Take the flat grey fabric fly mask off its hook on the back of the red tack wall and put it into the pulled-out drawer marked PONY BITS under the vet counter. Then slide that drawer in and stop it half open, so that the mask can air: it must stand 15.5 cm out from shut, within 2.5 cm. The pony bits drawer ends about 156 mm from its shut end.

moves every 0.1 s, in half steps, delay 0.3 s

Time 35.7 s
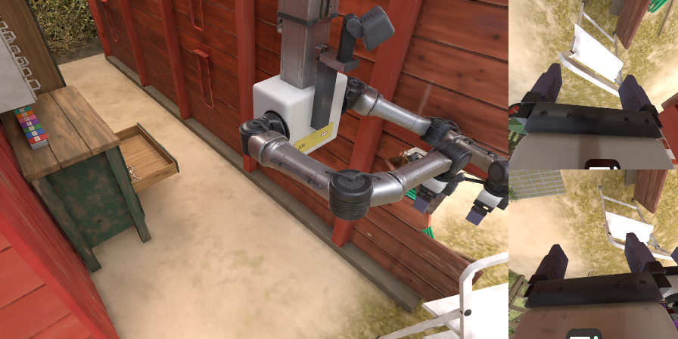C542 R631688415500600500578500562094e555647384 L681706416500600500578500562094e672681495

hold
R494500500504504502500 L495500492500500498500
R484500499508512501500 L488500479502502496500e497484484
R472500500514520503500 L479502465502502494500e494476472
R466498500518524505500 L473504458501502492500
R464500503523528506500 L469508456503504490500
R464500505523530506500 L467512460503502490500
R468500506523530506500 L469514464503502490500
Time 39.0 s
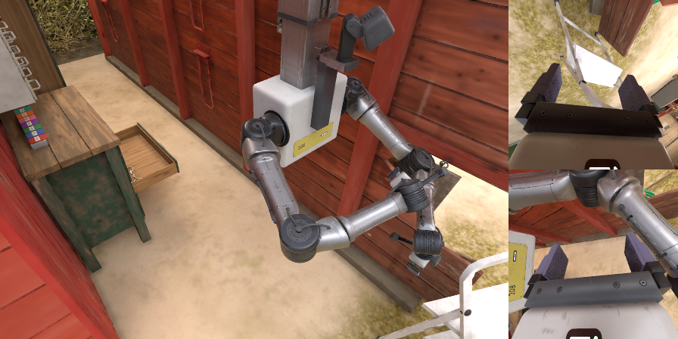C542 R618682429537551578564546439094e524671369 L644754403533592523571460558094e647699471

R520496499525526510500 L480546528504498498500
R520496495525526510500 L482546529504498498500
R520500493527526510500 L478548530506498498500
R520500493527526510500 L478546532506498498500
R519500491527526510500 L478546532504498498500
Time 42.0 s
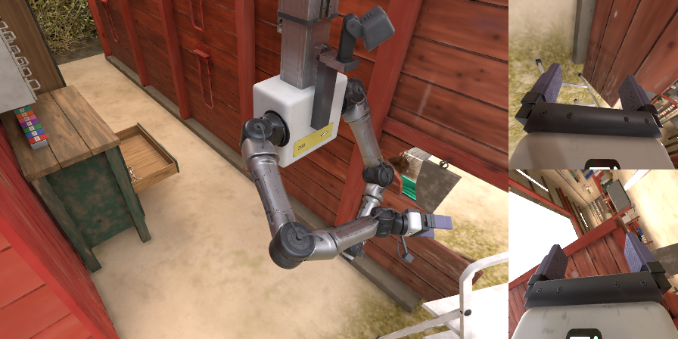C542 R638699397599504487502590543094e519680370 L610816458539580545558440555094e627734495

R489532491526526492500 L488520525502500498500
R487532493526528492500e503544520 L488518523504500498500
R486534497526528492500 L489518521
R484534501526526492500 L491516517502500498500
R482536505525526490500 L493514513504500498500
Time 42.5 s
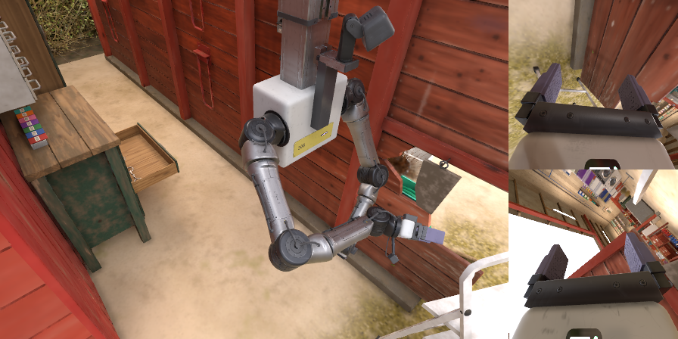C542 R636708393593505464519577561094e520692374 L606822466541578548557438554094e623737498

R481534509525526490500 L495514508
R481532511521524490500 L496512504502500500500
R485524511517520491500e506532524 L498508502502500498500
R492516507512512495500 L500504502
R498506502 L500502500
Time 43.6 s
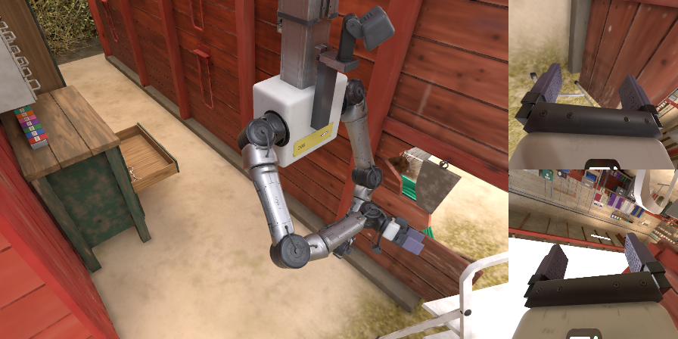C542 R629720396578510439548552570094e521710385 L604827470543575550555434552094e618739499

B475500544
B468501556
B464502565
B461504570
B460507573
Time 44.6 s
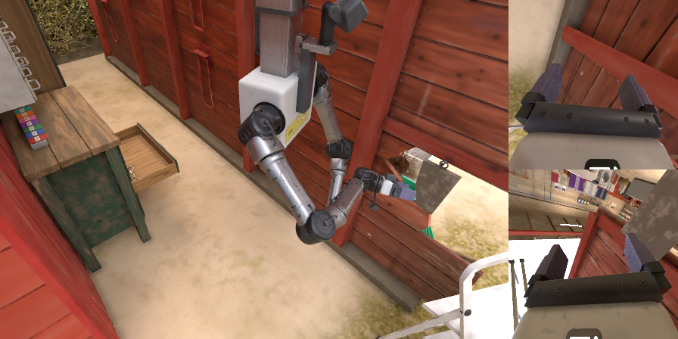C542 R643720459595510471520552583094e544710408 L593827519522575562533434568094e597739547

B489505523
hold
hold
hold
hold
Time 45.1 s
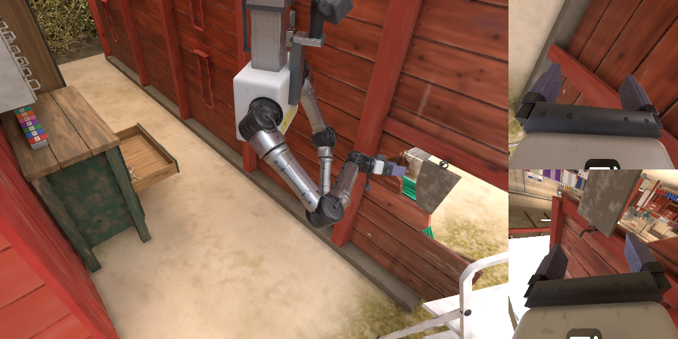C542 R644720487598510485507552585094e555710424 L585828539512575565523434572094e583739570

hold
hold
hold
hold
hold
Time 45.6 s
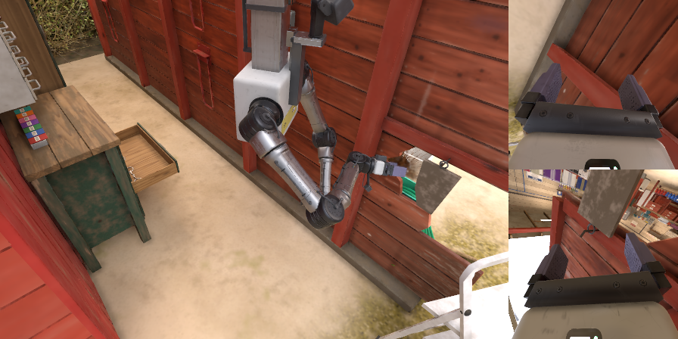C542 R644720486598510485508552585094e555710424 L585827538512575565523434572094e583739570

hold
hold
R500508500e500508500 L500508500e500508500
R500522500e500522500 L500522500e500522500
R500536500e500536500 L500536500e500536500
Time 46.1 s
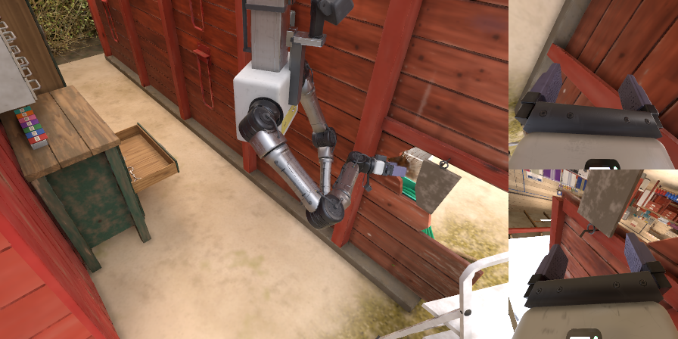C542 R644720486598510485508552585094e555710424 L585827538512575565523434572094e583739570

R500546500e499544502 L498546499e497542496
R500554500e496548503 L500554500e493544492
R500550500e497546501 L500548500e495542496
R500542500e500542500 L500542500e500542500
R500538500e501540498 L500540500e501542503
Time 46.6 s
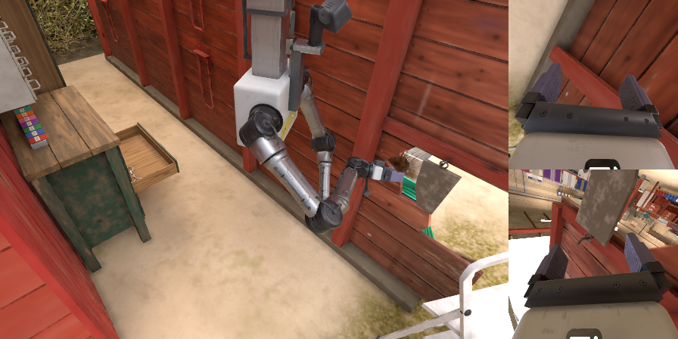C542 R644728486598510485508552585094e555717424 L586836538512575565523434572094e583746569

R500538500e501540498 L502540501e501542503
R500542500e500542500 L500542500e500542500
R500544500e500542500 L500544500e500542500
R500542500e500542500 L498540499e502542501
R500540500e500542500 L500540500e502542501
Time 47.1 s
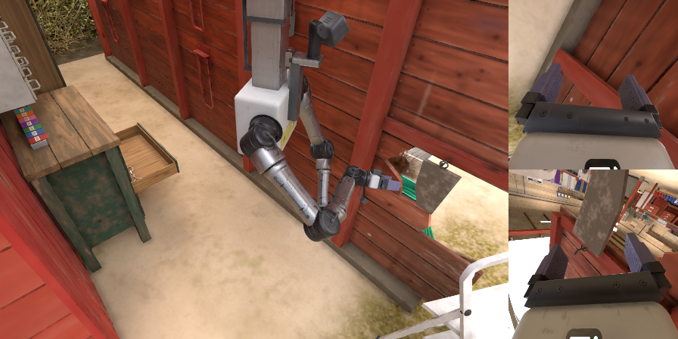C542 R644740486598510485508552585094e555729424 L586848538512575565523434572094e582757569

R500538500e500542500 L502540501e501542503
R500532500e504538497 L500532500e506540507
R500520500e504524497 L498518499e507528508
R500506500
hold
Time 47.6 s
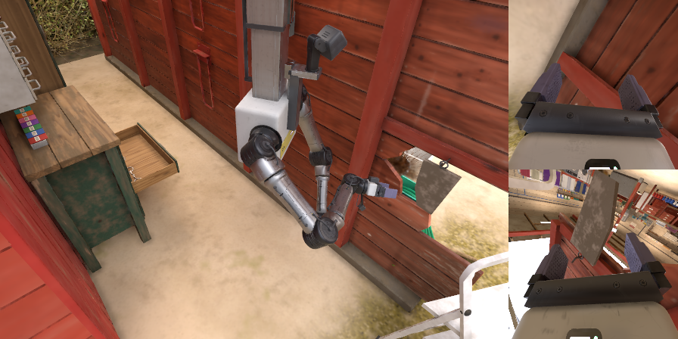C542 R644751486598510485508552585094e555740424 L586859538512575565523434572094e582769569

hold
L500502500
hold
E493499
E471495
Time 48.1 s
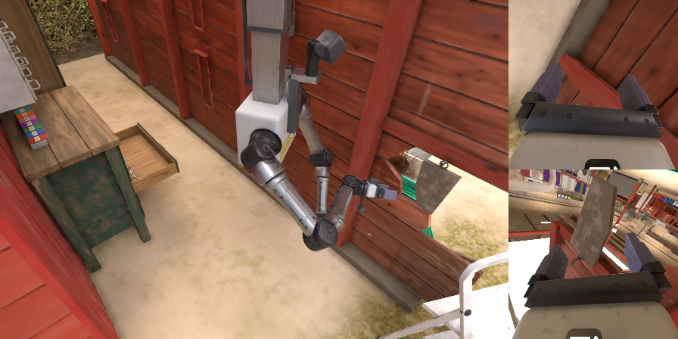C542 R644753486598510485508552585094e555743424 L586861538512575565523434572094e583772570

E439489
E407484
E386480
E382480
E397482
E427488
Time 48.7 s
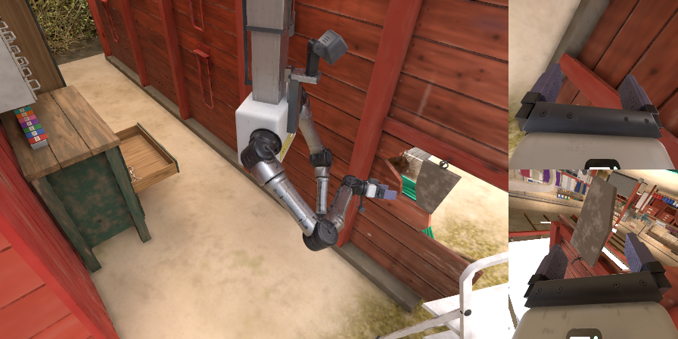C542 R644753486598510485508552585094e555743424 L586861538512575565523434572094e583772570

hold
hold
hold
hold
hold
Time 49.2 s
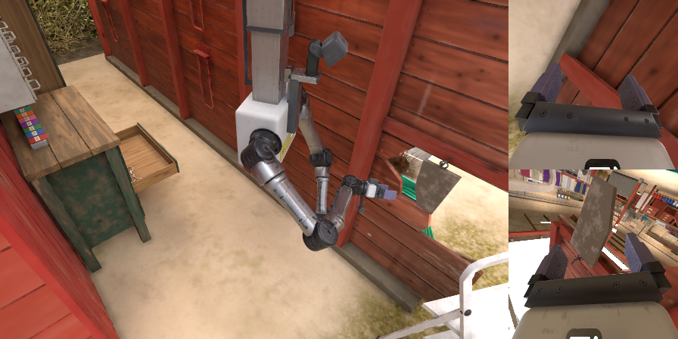C542 R644753486598510485508552585094e555743424 L586861538512575565523434572094e583772570

hold
R502498501
R510492507508506498500
R520484513513512494496
R529476521521518492500
R537470527524522491493
R539468528526524490500
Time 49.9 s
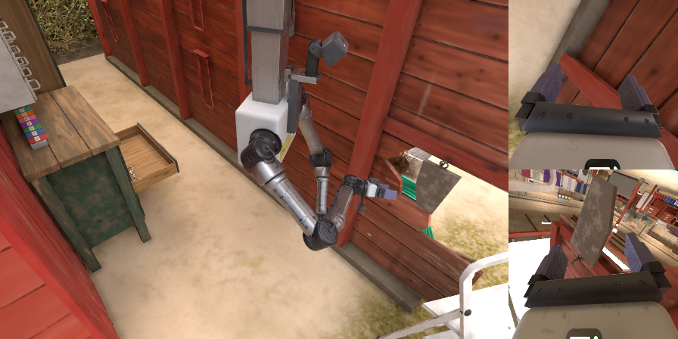C542 R645752487598510484509551586094e556744425 L585861538512575565523434572094e583772570

R539468526526526490492
R537468527526526490500e537500573
R537468527526524488497e537494573
R539468528526524488500e534490576
R537470527526522490500
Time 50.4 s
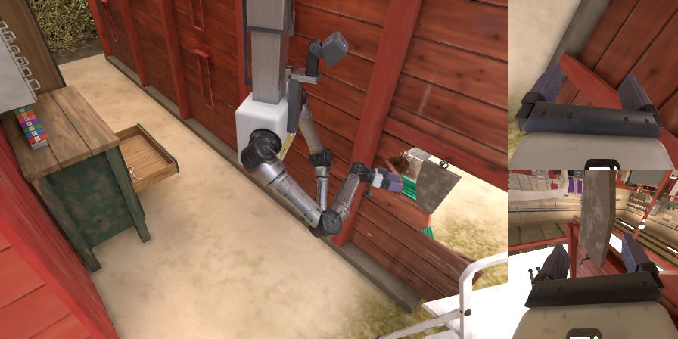C542 R654744493594507466531529591085e564747442 L586861538513575565523434572094e583772570

R532474524523520491500
R523480516517516493500
R511488509510508497500
hold
hold
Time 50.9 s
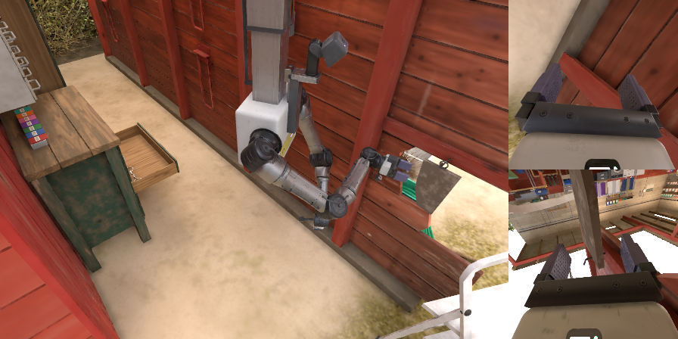C542 R664736500585509448552504586082e573745462 L586861538513575565523434572094e583772570

hold
R510502493500504500494
R520504482499506498486
R528504473499510498500
R532506466500512500478
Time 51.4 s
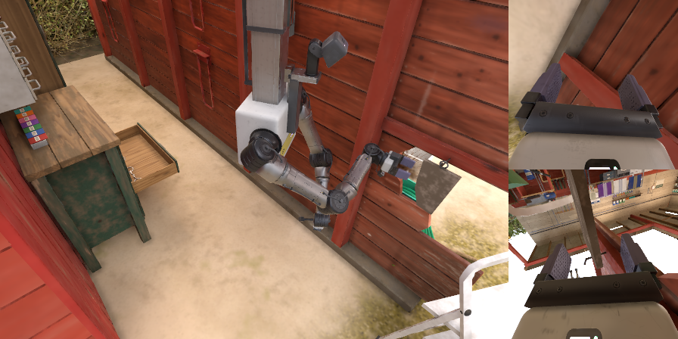C542 R666735501583510446555500584082e574744465 L585861538512575565523434572094e583772570

R534506465500512500500
R534506467499512498488
R530504473500512500500
R521504479500508500500
R511502488
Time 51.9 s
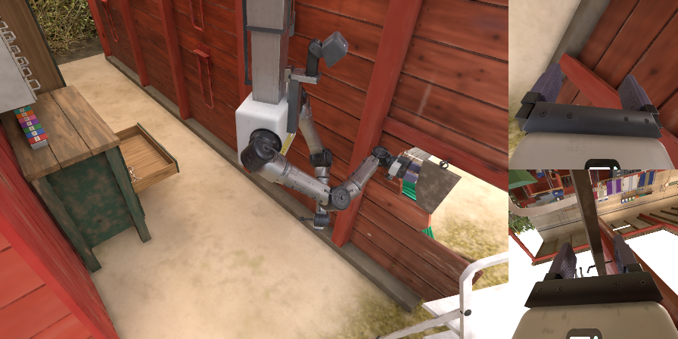C542 R673736494578510438562500578059e577741468 L586861538513575565523434572094e583772570

R503500495500502500500e505492496
hold
R500500500500500500460
R501500502500500500460
R501500502500500500460
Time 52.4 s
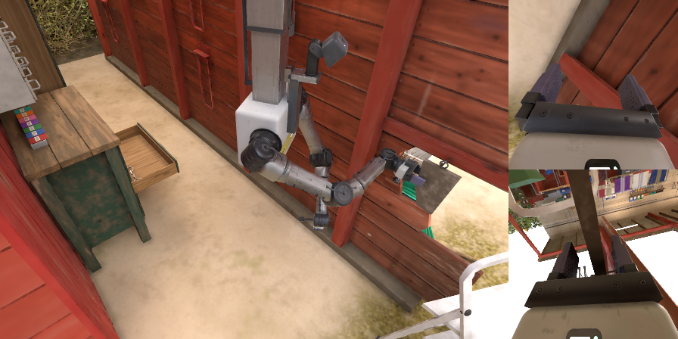C542 R678737489574509433567500574054e579737470 L585861538513575565523434572094e583773570

hold
R500500500500500500460
R500500500498500501463
hold
hold
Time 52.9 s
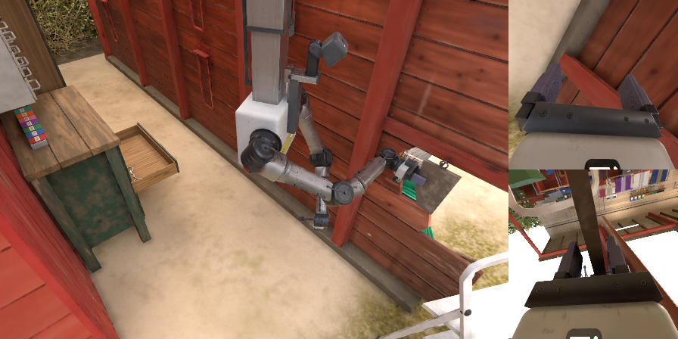C542 R678737489574509433567500574037e579737470 L586861538512575565523434572094e583773570

hold
hold
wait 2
R495492495
R489486491
R485484485
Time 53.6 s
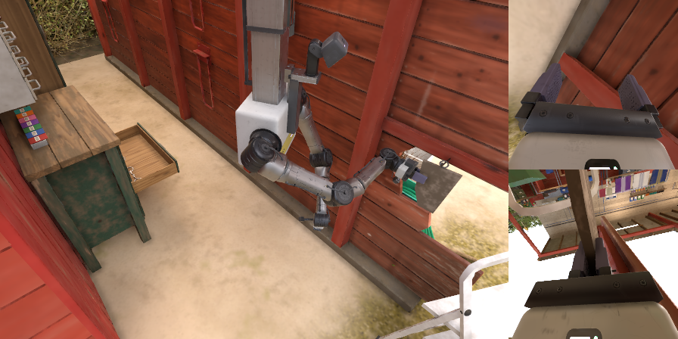C542 R678737489574509433567500574011e579737470 L586861538512575565523434572094e583773570

R483484484
R478484481
R476484480
R473480477
R469472473
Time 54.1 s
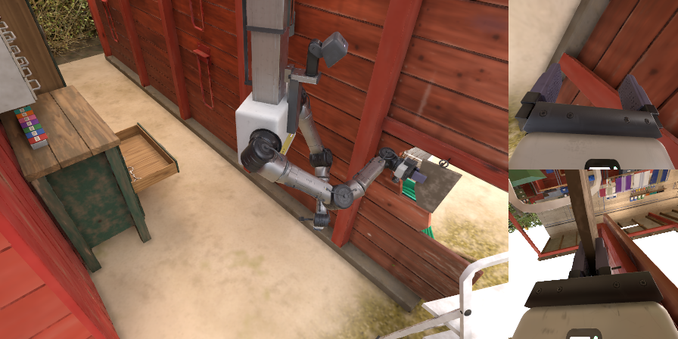C542 R675734487574509433567500574011e578738466 L586861538512575565523434572094e583773570

R458478464
R447488455498500501500e472516437
R439512453492494509500e460520426
R435536454483490520500e449524423
R433552455478488525500e443524423
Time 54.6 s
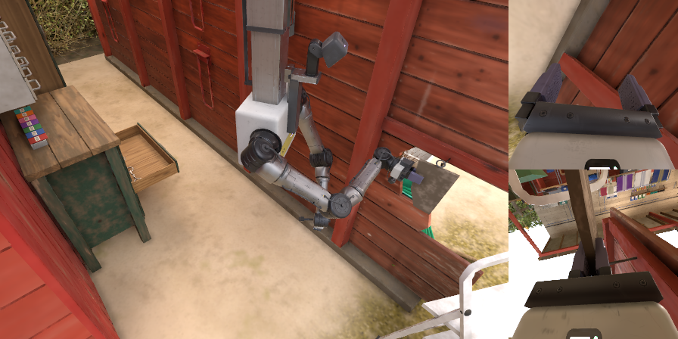C542 R666729480574509433567500574011e574741456 L586861538513575565523434572094e583773570

R433560457476488526500e439520424
R433562457476486526500e437516425
R433562457477486527500e433510428
R433562455475486528500e432504430
R433560455475486528500e433498434
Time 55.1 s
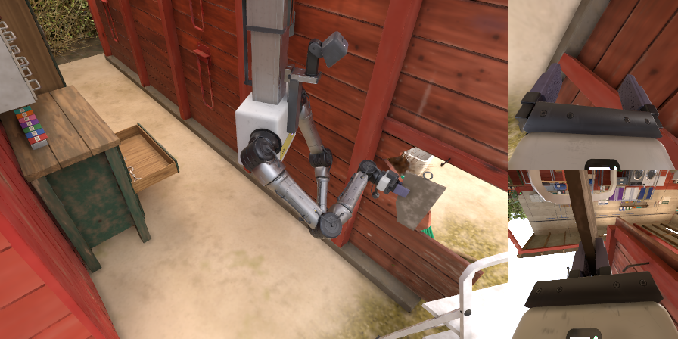C542 R649738468578512438559522578011e561747436 L586861538512575565523434572094e583772570

R433562457477486527500e432496436
R432560457477486527500e433490440
R430560458476486526500e432486445
R428560460478488525500e434484450
R420556467478488525500
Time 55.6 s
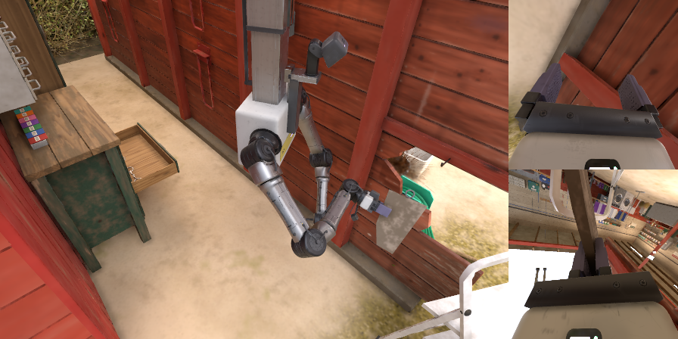C542 R631754456582519446538552576011e542748417 L586861538512575565523434572094e583773570

R411552473479488523500
R406552477479488523500
R405550479479488523500e432482467
R407550479479488523500e437478470
R406550477481490522500e437478475
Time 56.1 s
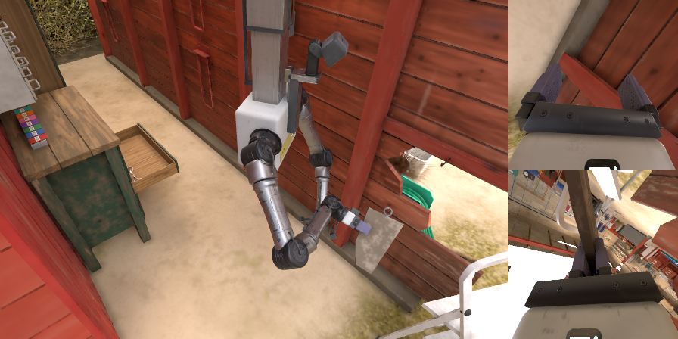C542 R610770446583528451514573566011e523744404 L586861538512575565523434572094e583772570

R404550478481490522500e436480479
R404552478479488523500e438480480
R404552478479488523500e441478484
R406550477479488523500e444478487
R406550477479488523500e449478490
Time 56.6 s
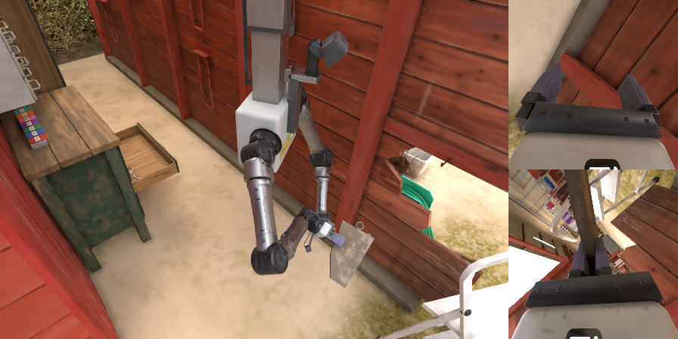C542 R583783441581537454491585552011e505739396 L586861538512575565523434572094e583772570

R406550477481490522500
R413546481483490520500
R429538483484492517500
R459522489491496511500
R486508496
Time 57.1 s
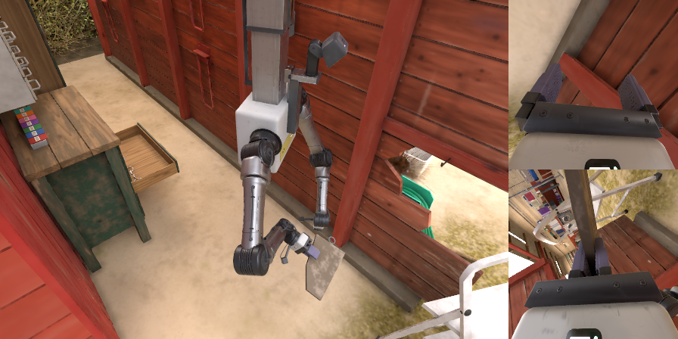C542 R558797435578545456468589533011e491733393 L586861538512575565523434572094e583773570

hold
hold
hold
hold
E494500
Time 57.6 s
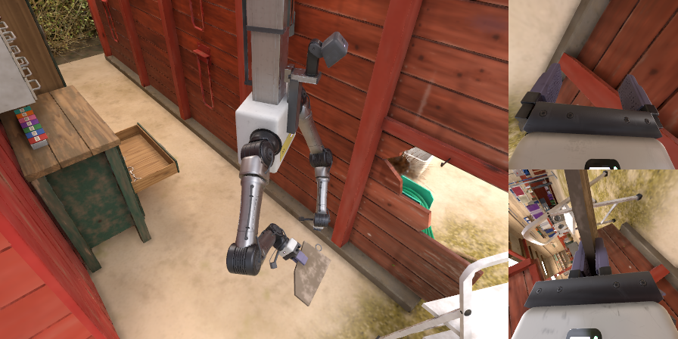C542 R548803432575548455459588525011e486732393 L586861538512575565523434572094e583773570

E474501
E444502
E410503
E381503
E360504
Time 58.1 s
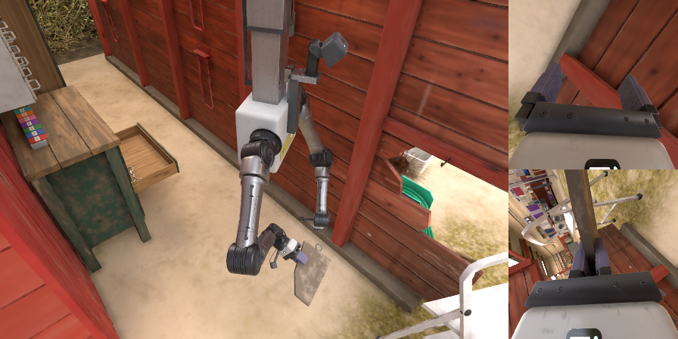C542 R548802432575548455459588525011e486732393 L586861538513575565523434572094e583773570

E350504
E351505
E363504
E385504
E416502
